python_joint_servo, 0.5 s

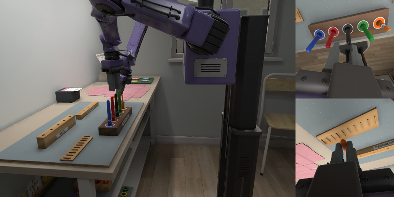R joints 136 23 15 122 -94 -34 -65, 482 -246 890, 34 -11 -93, 30 95 0, 11. L joints 115 20 65 106 -47 -82 78, 428 17 984, 0 0 -100, -38 -92 0, 24. Torso joints 777. Base. Camera 158 915 1183, 13 -96 -26, -99 -13 -3
right.servo_j([2.370, 0.394, 0.253, 2.122, -1.647, -0.600, -1.129])
right.gripper.move(0.011)
left.servo_j([2.005, 0.347, 1.137, 1.844, -0.814, -1.438, 1.362])
left.gripper.move(0.024)
torso.move(0.777)
base.move(0.000, 0.000, 0.000)

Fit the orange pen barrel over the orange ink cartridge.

right.servo_j([2.404, 0.494, 0.364, 1.981, -0.836, -0.878, -1.440])
right.gripper.move(0.000)
left.servo_j([2.008, 0.349, 1.139, 1.846, -0.812, -1.439, 1.362])
torso.move(0.776)
